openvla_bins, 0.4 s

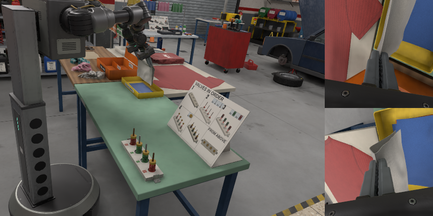R -82 -300 1809, 31 76 58, -83 51 -23, 2. L -176 -381 1967, 31 75 58, -83 51 -23, 3. Base. Camera 697, 11 -91 -41

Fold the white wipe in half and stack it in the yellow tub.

154 128 138 133 133 119 0 154 128 138 134 133 119 9 128 128 128
